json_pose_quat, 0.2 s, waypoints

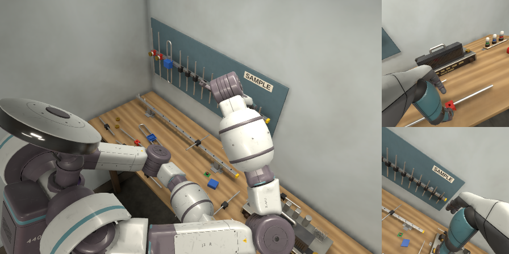R 687 -158 508, 0 0 -100, 100 0 0, 119, tips 21 -14 152, 30 130 154, 6 130 155. L 517 -431 66, 5 -20 -98, -100 -1 -5, 27, tips 22 -25 153, 22 -90 154, 9 -54 93. Base. Camera 10 -599 1211, 51 52 -68, 74 -68 4
{"right": {"position": [0.687, -0.158, 0.508], "rotation": [0.001, 0.707, 0.708, -0.002], "gripper": 0.119, "thumb": [0.021, -0.014, 0.152], "index": [0.030, 0.130, 0.154], "middle": [0.006, 0.130, 0.155]}, "left": {"position": [0.517, -0.431, 0.066], "rotation": [0.054, 0.705, -0.702, 0.087], "gripper": 0.027, "thumb": [0.022, -0.025, 0.153], "index": [0.022, -0.090, 0.154], "middle": [0.009, -0.054, 0.093]}, "base": [0.000, 0.000, 0.000]}

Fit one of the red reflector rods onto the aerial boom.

{"right": {"position": [0.687, -0.157, 0.509], "rotation": [0.000, 0.707, 0.707, 0.000]}, "left": {"position": [0.518, -0.431, 0.059], "rotation": [0.053, 0.704, -0.702, 0.090]}}
